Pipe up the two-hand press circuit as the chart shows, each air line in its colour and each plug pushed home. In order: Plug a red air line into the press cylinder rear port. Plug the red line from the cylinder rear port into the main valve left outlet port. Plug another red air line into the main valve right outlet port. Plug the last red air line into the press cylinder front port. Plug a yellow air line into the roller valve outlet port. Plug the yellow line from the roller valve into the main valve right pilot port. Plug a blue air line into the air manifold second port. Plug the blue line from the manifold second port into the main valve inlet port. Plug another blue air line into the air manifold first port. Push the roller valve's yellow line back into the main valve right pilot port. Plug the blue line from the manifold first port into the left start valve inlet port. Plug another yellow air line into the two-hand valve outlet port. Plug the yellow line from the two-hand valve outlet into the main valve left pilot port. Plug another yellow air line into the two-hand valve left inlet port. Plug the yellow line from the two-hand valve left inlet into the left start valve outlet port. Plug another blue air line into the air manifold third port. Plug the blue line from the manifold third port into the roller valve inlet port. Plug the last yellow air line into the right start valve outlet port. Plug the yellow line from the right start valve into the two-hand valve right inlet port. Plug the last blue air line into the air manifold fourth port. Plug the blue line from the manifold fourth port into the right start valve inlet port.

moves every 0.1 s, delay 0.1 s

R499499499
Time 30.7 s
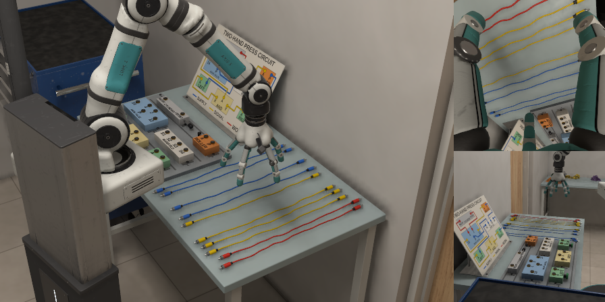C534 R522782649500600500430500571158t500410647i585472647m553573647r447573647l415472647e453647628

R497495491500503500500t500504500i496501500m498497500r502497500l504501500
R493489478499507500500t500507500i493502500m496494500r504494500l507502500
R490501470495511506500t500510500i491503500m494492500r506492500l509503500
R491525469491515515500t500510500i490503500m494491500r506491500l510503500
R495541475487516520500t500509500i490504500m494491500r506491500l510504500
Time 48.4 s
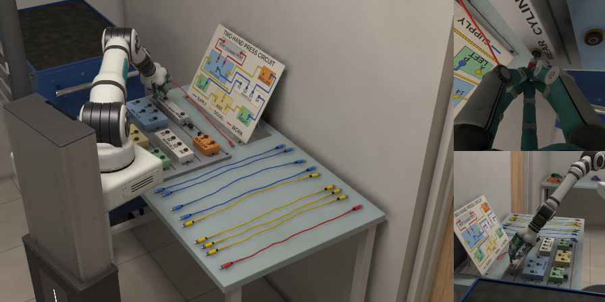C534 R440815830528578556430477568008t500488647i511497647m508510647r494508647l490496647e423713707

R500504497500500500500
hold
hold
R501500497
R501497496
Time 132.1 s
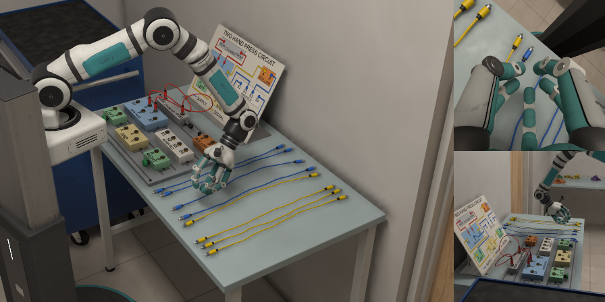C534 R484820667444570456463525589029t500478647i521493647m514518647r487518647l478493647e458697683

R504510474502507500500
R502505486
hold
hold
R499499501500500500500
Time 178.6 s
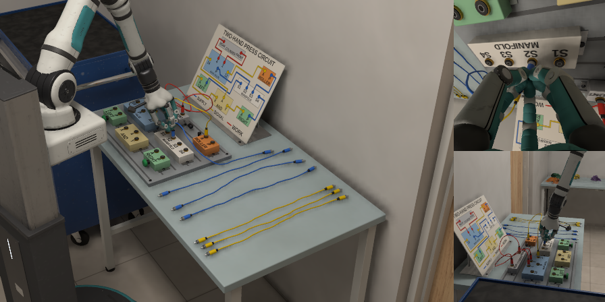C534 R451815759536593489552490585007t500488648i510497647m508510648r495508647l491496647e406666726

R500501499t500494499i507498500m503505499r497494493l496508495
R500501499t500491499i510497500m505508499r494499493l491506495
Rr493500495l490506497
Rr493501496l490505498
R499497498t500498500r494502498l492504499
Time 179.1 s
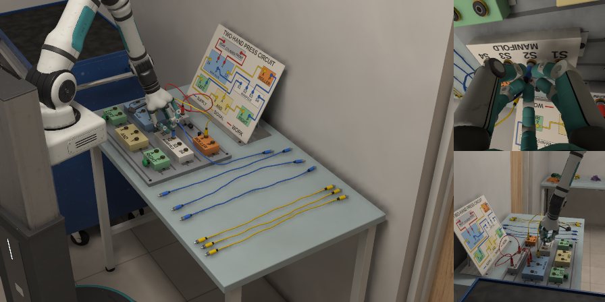C534 R451817759536593489552490585022t500479646i519494646m512517646r489511642l483497643e407667726

R498498499r495503501l493502501
R497499499r496503503l494501502
R497499500r498504504l496499503
R497499500r499504504l498498503
Rr501504504l499497503
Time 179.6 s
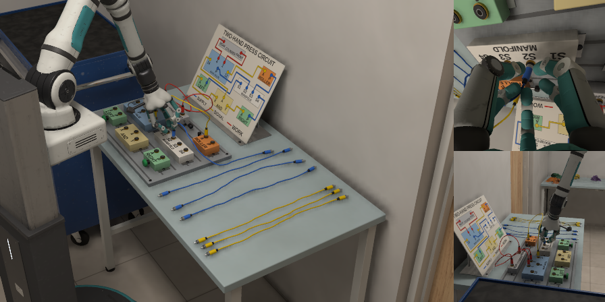C534 R450816759536593489552490585028t500478647i521493647m513518646r484515643l475498644e406666726

Rr502502502l501497502
Rl503497501
Rr502500500l504497500
R500496498
R500481498503500499500
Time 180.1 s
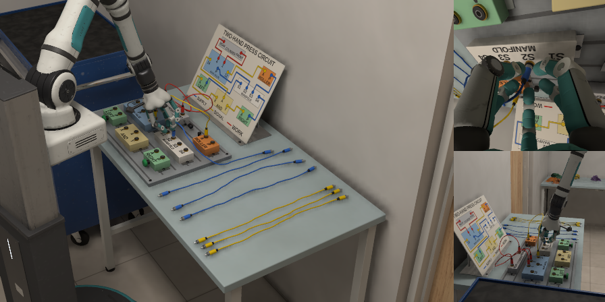C534 R450816759536593489552490585029t500478647i521493647m513518646r486518646l478493647e406666726

R501464498506502498500
R503452496512509499500
R507448496518516501500
R515454495520522503500
R524464494521526505500
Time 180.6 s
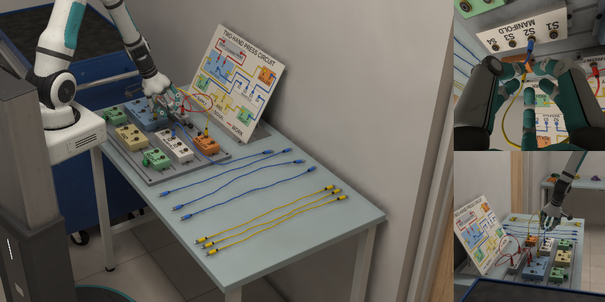C534 R452794759536593504565472570029t500478647i521493647m513518646r487518646l479493646e398651705

R533477493521527505500
R539487492520528505500
R543494492519529505500
R544498491518530503500
R544499490518530502500
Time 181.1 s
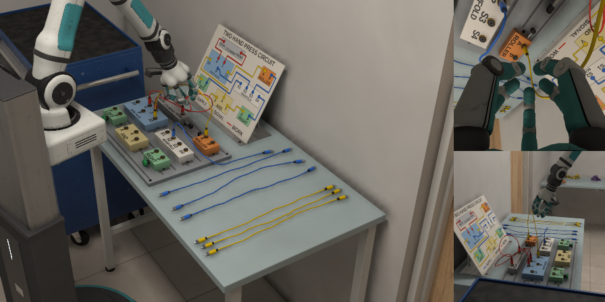C534 R472785756534592521592463513029t500478647i521493647m513518646r487518646l479493646e404650698

R543499490519529501500
R544499490520529500500
R544499490520529501500
R544499491520528501500
R544499490520526501500
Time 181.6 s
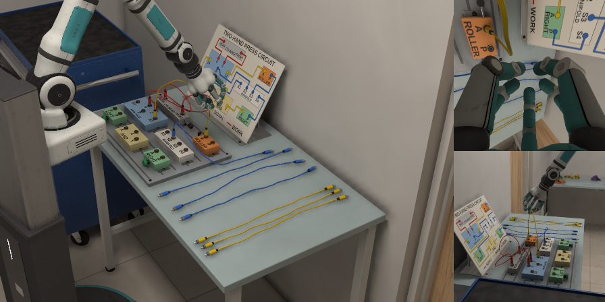C534 R497785752546583530582473449029t500478647i521493647m513518646r487518646l479493646e415654697

R544502490521525501500
R544507491522525501500
R539522492520525502500
R532537493519525503500
R520549496516524503500
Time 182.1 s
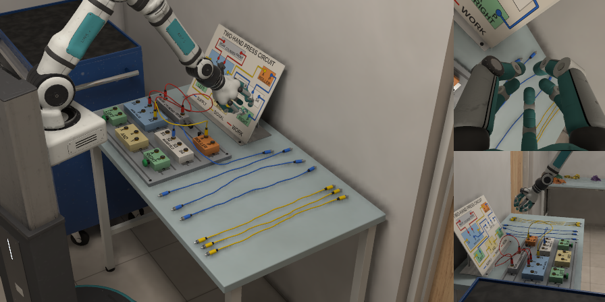C534 R520792748560573535547504412029t500478647i521493647m513518646r487518646l479493646e431666700

R509554498512523503500
R502551499508519502500
R500544499505514501500
R500535500502508501500
R500526500500503501500
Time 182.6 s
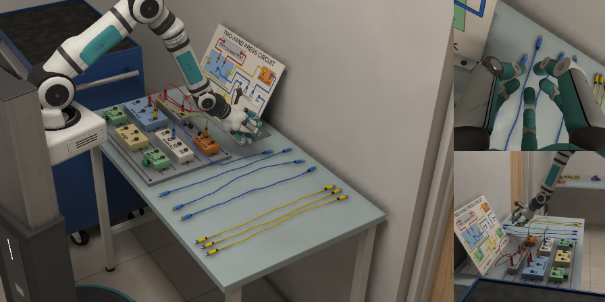C534 R525819746567570525513522403029t500478647i521493647m513518646r487518646l479493646e443685709

R499514500
hold
R499500499500500500500
hold
hold
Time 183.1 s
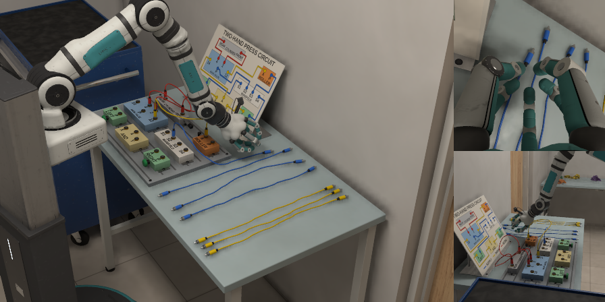C534 R525824746567570524511522403029t500478647i521493647m513518646r487518646l479493646e444688710

hold
hold
hold
R507504502
R514510505
R516514505
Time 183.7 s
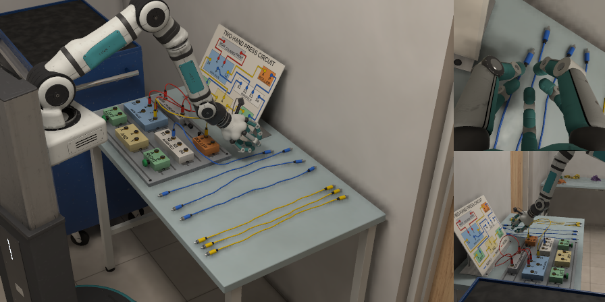C534 R528826747567570524511522403029t500478647i521493647m513518646r487518646l479493646e446691711

R515513504
R511512503
R508512503
R505509502
R502506500
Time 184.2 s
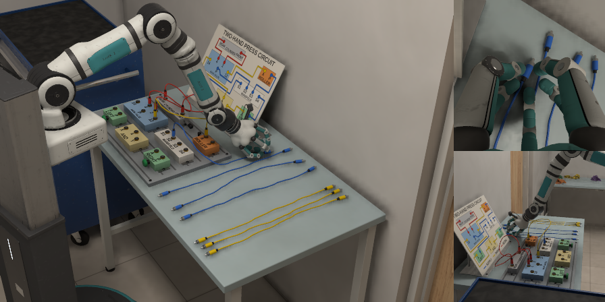C534 R535833750567571523511522403029t500478647i521493647m513518646r487518646l479493646e450700712

hold
Rr499501501
R500501499l498501501
Rr498501502l497501501
hold
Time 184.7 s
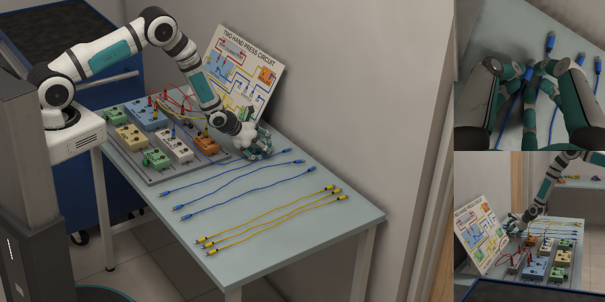C534 R535834750567571524511522403027t500478646i521493647m513518646r489517646l481492646e450701712

R499501499t500502500i498500500m499498500r499500501l500502501
R498502499t500506500i494501500m497495500r501497501l503503501
Rt500509500i491503500m495493500r503494501l507504501
R497502499t500510500i490503500m494491500r504492501l508504501
R497502499t500506497i491503495m494492495r504493496l507503496
R497502499t500508496i489504494m493490494r506490494l510504494
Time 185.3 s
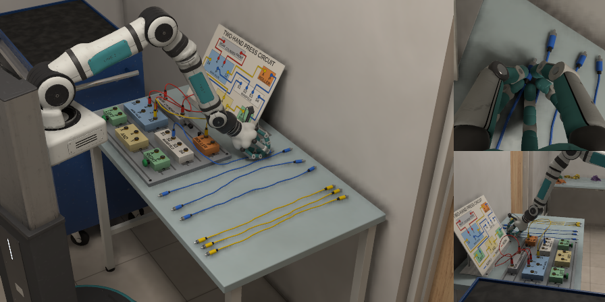C534 R535835750567571523511522403011t500487647i513496647m509511647r493512647l488495647e450701712

R498502499t500506497i492503495m495493495r504492495l508504495
R498501498i494502498m496495498r503493497l507504497
R498501498
R498501498500500501500i494502497
hold
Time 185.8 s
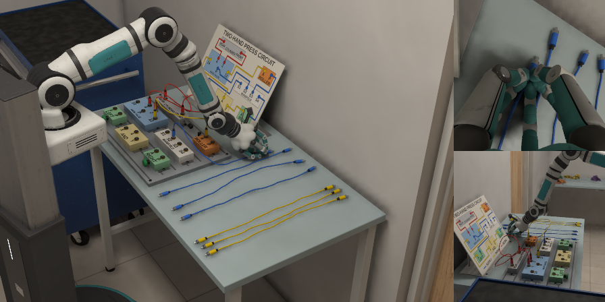C534 R534836750567570524511522403006t500489646i510496646m507509646r495510646l490495646e450701712

Rt500499501i502500501m500502501r497501501l498501501
R499499499t500501500i499501500m499500500r499499500l500502500
R499494499t500505497i494502496m495495496r502494496l506504496
R499485499i492503496l507504496
R499470500r504492496
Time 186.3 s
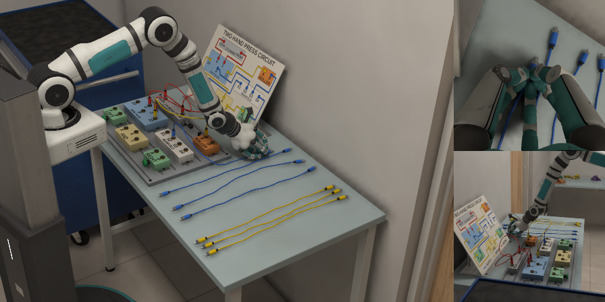C534 R534834749566571524511522403007t500489646i510497646m507509646r494511646l489495646e449699711

R499465499
R499478499
hold
R500500500
hold
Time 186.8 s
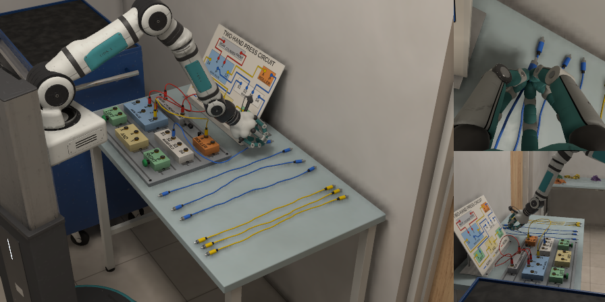C534 R534824749566571524511522403006t500489646i509497646m507509646r494510646l489495646e446691710

hold
hold
R499498499
hold
hold
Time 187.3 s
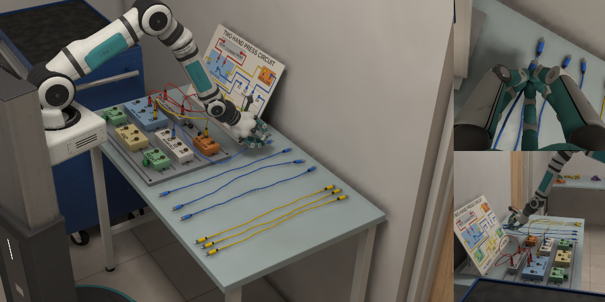C534 R534824749566571524511522403006t500489646i509497646m507509646r494510646l489495646e446691710

hold
R499496500
R496481501499498498500
R492464502497495496500
R489451504493491493500
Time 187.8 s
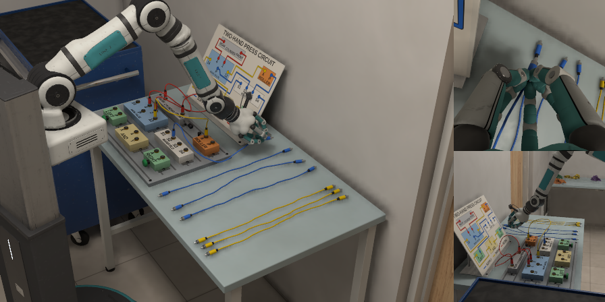C534 R532816750568570525515519403006t500489646i509497646m507509646r494510646l489495646e443685709

R487443505489487491500
R484441506486485490500
R480442509484483489500
R472447513483481489500
R463453517482479489500
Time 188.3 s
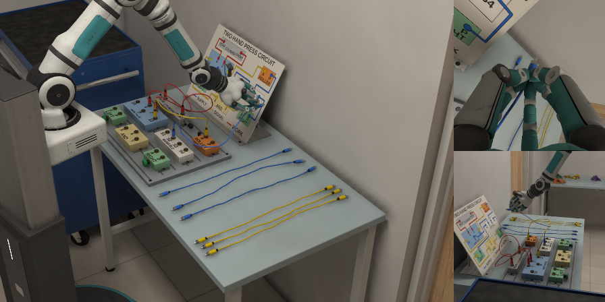C534 R521785755573563528545488411006t500489646i509497646m507509646r494510646l489495646e425663704

R457460519481478489500
R453465521480477489500
R452467522479476488500
R452467522480475487500
R453468522480475486500
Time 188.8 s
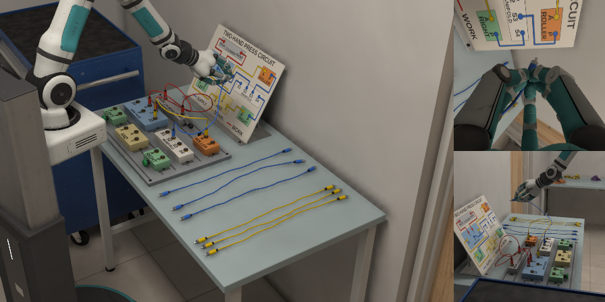C534 R496765768572559538569447451006t500489646i509497646m507509646r494510646l490495646e403650698

R454468521481475484500
R453469521481475484500
R453472522481475484500
R452483522481475485500
R452496522480475486500
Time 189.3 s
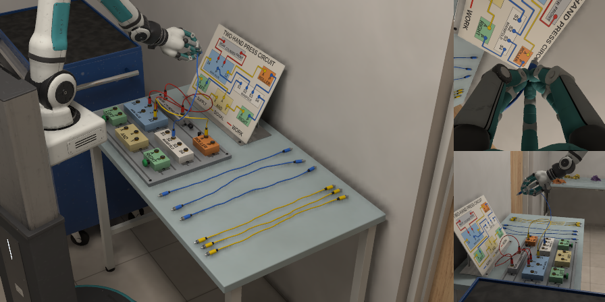C534 R469750780568554550558419508006t500489646i509497646m506509646r494510646l490495646e387644689

R454512522479476487500
R458524521478476488500
R460532519477476488500
R461534518477477488500
R461534518477476489500
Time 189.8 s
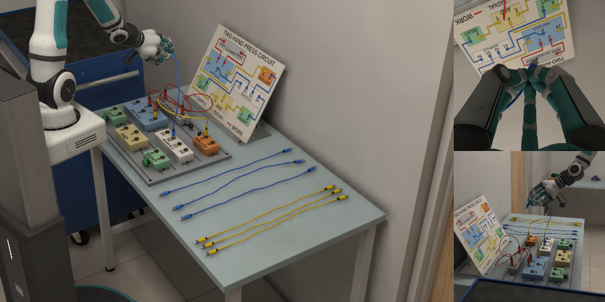C534 R445764792558561554522425562006t500489646i509497646m506509646r494510646l490495646e386646699

R461535518478475489500
R461538517479475488500
R462541517479476488500
R468547515479477489500
R475551511480479490500
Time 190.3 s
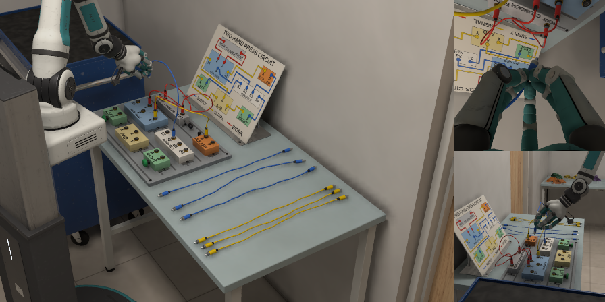C534 R425787802548572550473458587006t500489646i509497646m506509646r494510646l490495646e385655719

R485549506482483492500
R492543503486487494500
R495535501491492497500
R496527500494496499500
R498515499
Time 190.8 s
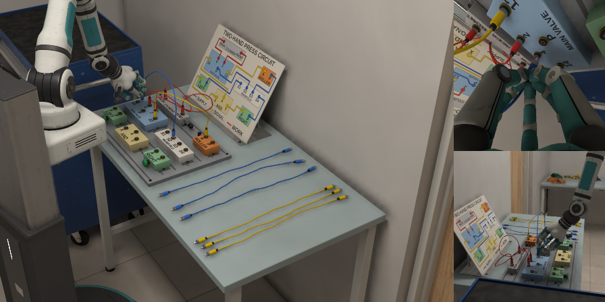C534 R419810805546578542452483586006t500489646i509497646m506509646r494510646l490495646e385668735

hold
hold
hold
hold
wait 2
R501499499
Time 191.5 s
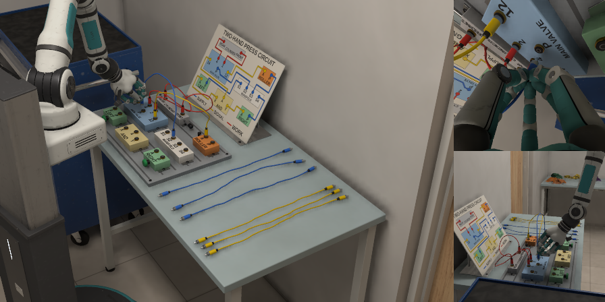C534 R419811805546579542451483586006t500489646i509497646m506509646r494510646l490495646e385669736

hold
hold
hold
R499503495
R499507493499499499500
R501508497
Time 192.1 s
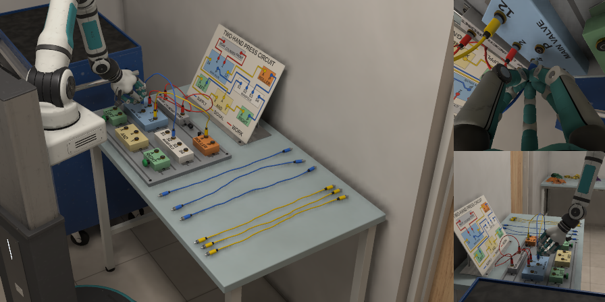C534 R419813804546579541451483586006t500489646i509497646m506509646r494510646l490495646e385670737

R502506503500500500500
R502505502
R500504499
Rm496494497
hold
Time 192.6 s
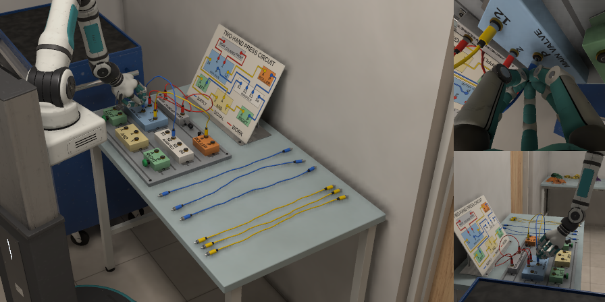C534 R420816805546579541451484585006t500489646i509497646m506509646r494510646l490495646e385672739

hold
R501500497496500504500
R501500497493500507500
R501500498492500509500
R501501498493500509500
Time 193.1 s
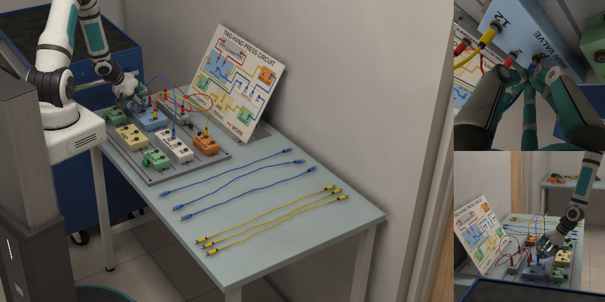C534 R420816804541584536452486586006t500489646i509497646m506509646r494510646l490495646e387671737

R500504498496500506500
R500506498
R500508498499500501500
R500509497
R500510497
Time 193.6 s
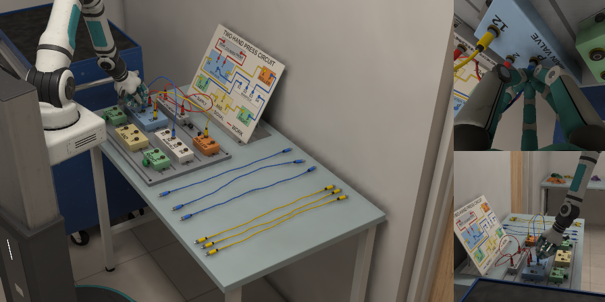C534 R420817804535588532453487587006t500489646i509497646m506509646r494510646l489495646e389672738

R500509497
hold
R501506497
R501502498
R501499498
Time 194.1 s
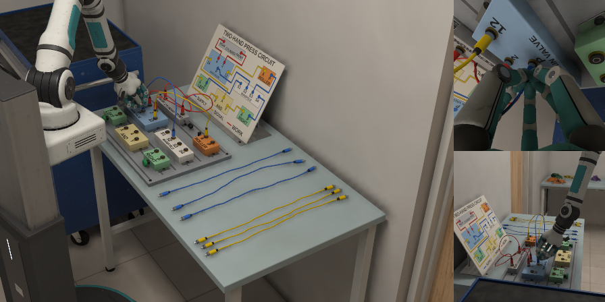C534 R420817804535588532452487587006t500489646i509497646m506509646r494510646l489495646e389672738

R500497498
R500495498
hold
R500496499
hold
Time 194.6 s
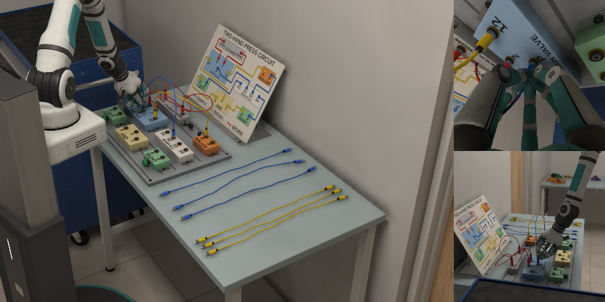C534 R420816804535588531453488587006t500489646i509497646m506508646r494510646l490495646e389671737

Rt500505498i494502496m496494496
hold
R500499498t500501498i498501497m498498497r501497497l503502497
R500500498t500494500i506498500m503505499r496504499l495500499
Rt500489500i511497501m506509500r493508500l490498500
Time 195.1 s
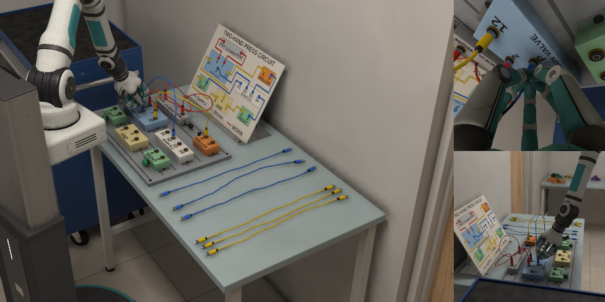C534 R420817804535588531453488587008t500488645i511496645m507509645r494511646l489495646e389671737

Rt500490501m506509501r493508501l489498501
Rr493508502l489498502
R499500498i504499501r497503501l495499501
R498500497r499501500
R498500496l501500500
